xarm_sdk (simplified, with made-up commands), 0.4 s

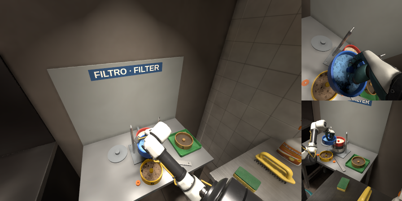R 405 -333 223, -1 0 -100, 95 -32 -1, 16, tips 15 31 124, 24 62 125, 6 61 125, -10 42 56, -22 41 51. Base. Camera 60 -61 790, 66 -54 -52, -63 -78 0
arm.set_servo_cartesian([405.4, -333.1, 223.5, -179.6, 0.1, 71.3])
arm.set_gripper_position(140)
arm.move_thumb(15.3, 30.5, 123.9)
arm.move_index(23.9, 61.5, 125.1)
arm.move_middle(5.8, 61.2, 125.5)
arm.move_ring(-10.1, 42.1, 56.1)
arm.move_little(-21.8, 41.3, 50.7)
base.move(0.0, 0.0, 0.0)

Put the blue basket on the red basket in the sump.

arm.set_servo_cartesian([489.6, -376.6, 224.9, -179.9, -0.2, 77.8])
arm.set_gripper_position(8)
arm.move_thumb(16.1, 46.3, 119.0)
arm.move_index(22.5, 54.0, 122.1)
arm.move_middle(5.6, 52.7, 122.0)
arm.move_ring(-10.5, 42.6, 55.9)
arm.move_little(-21.1, 40.6, 51.0)
base.move(-0.1, -0.2, 0.0)
